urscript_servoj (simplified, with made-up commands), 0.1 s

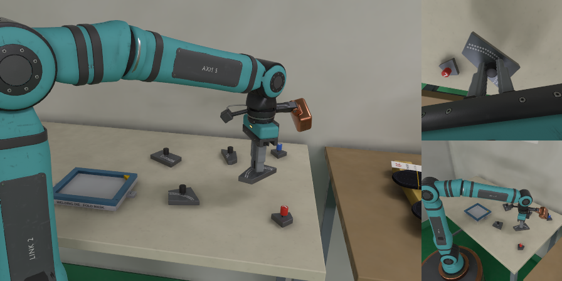R joints 31 -3 108 0 75 22, 539 -287 96, 0 -1 -100, 79 61 -1, 17. Camera -350 -476 535, 87 31 -38, 35 -94 3
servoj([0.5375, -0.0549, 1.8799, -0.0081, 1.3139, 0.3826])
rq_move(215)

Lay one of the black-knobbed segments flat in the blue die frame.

servoj([0.4426, -0.1588, 1.9739, -0.0077, 1.3231, 0.1370])
rq_move(255)
